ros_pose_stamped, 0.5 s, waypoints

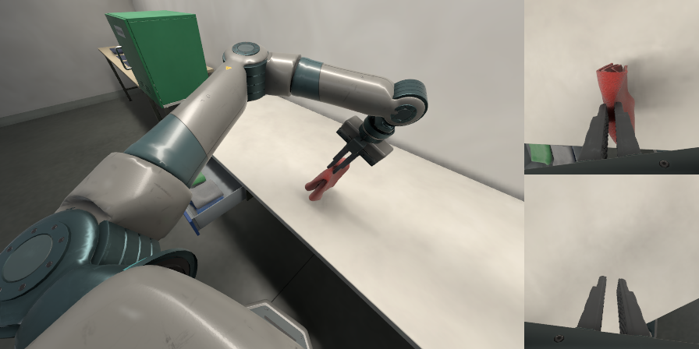R 527 -403 1001, 0 0 -100, -82 -58 0, 18. L 603 62 965, 11 30 -95, -31 -89 -32, 11. Base. Head 32 46. Camera 124 40 1366, 59 37 -72, 53 -85 0
right_pose: {position: {x: 0.5271, y: -0.4034, z: 1.0011}, orientation: {x: -0.888, y: 0.459, z: 0.001, w: 0.001}}
right_gripper: {position: 0.0178}
left_pose: {position: {x: 0.6026, y: 0.0617, z: 0.9647}, orientation: {x: -0.973, y: 0.165, z: -0.032, w: 0.160}}
left_gripper: {position: 0.0107}
base: {forward: 0.0000, left: 0.0000, turn_left: 0.000}
head: {pan: 0.559, tilt: 0.802}

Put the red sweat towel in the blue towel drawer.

left_pose: {position: {x: 0.5983, y: 0.1135, z: 0.9749}, orientation: {x: -0.973, y: 0.169, z: -0.027, w: 0.153}}
left_gripper: {position: 0.0052}
